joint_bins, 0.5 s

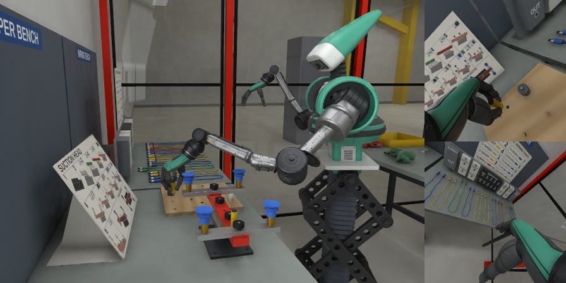R joints 18 55 38 114 64 -111 0, 377 -481 304, 0 0 -100, 100 0 0, 96, tips 15 -12 123, 21 106 124, 4 106 125, -13 107 122, -28 104 102. L joints 43 33 -31 83 24 -74 36, 621 280 57, 0 0 -100, -97 -24 0, 8, tips 15 -35 124, 23 -59 125, 6 -57 125, -10 -41 57, -22 -41 51. Torso joints 309. Base. Camera 279 1348 463, 18 -96 -20, -98 -18 1

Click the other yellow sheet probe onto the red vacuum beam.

128 128 128 128 128 128 128 255 128 128 128 128 128 128 128 128 128 128 128 128 128 128 128 118 172 159 193 165 86 128 0 128 128 128 128 128 128 129 128 129 128 127 127 128 127 127 127 128 128 128
